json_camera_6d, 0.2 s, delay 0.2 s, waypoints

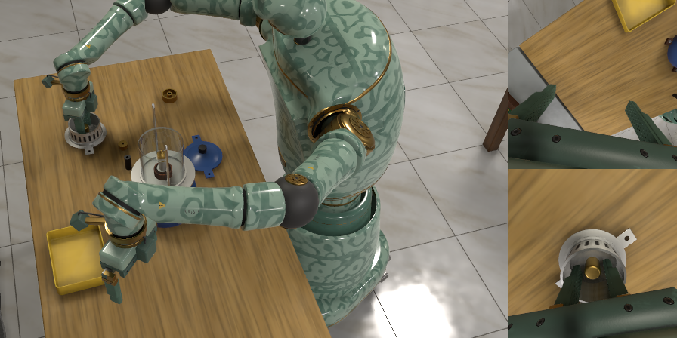R -458 -114 1831, -4 65 75, 15 -74 65, 34. L -221 188 1247, -4 65 76, 42 -68 60, 110. Base. Camera 1361, 5 -66 -75
{"right": {"position": [-0.458, -0.114, 1.831], "rotation": [-0.988, -0.139, 0.062, 0.146, -0.743, 0.653], "gripper": 0.034}, "left": {"position": [-0.221, 0.188, 1.247], "rotation": [-0.907, -0.346, 0.241, 0.419, -0.681, 0.600], "gripper": 0.110}, "base": [0.000, 0.000, 0.000]}

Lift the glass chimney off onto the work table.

{"right": {"position": [-0.456, -0.134, 1.808], "rotation": [-0.988, -0.137, 0.067, 0.148, -0.744, 0.652], "gripper": 0.034}, "left": {"position": [-0.221, 0.188, 1.248], "rotation": [-0.907, -0.346, 0.241, 0.419, -0.681, 0.601], "gripper": 0.110}, "base": [0.000, 0.000, 0.000]}
